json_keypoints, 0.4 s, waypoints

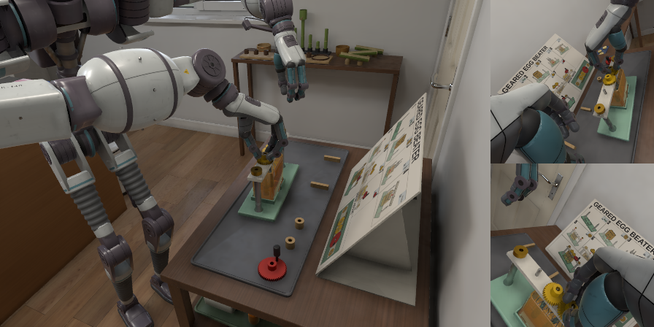R 612 161 156, 4 3 -100, 75 66 6, 8, tips 22 42 152, 34 69 154, 9 72 154. L 515 397 215, 0 0 -100, -91 41 0, 35, tips 21 -30 153, 34 -86 155, 9 -86 155. Base. Camera 1102 -402 605, -59 60 -54, 74 67 -6
{"right": {"points": [606.5, 157.2, 276.1, 601.4, 152.1, 155.5, 622.2, 170.2, 157.0], "thumb": [21.5, 42.5, 152.3], "index": [33.7, 69.0, 153.5], "middle": [8.6, 71.9, 153.7]}, "left": {"points": [515.2, 397.4, 335.4, 489.8, 408.4, 215.4, 540.4, 385.8, 215.4], "thumb": [21.4, -30.0, 153.1], "index": [33.5, -85.7, 154.8], "middle": [8.9, -86.0, 154.5]}, "base": [0.0, 0.0, 0.000]}

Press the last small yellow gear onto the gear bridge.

{"right": {"points": [607.8, 156.9, 262.7, 604.8, 152.9, 142.4, 619.9, 166.1, 143.2], "thumb": [22.7, 53.0, 150.2], "index": [33.2, 66.4, 152.9], "middle": [8.4, 68.0, 152.1]}, "left": {"points": [517.7, 398.0, 334.5, 492.0, 409.0, 214.5, 542.8, 386.4, 214.5], "thumb": [21.2, -30.0, 153.1], "index": [33.5, -85.8, 154.8], "middle": [8.8, -86.0, 154.6]}, "base": [0.0, 0.1, 0.000]}
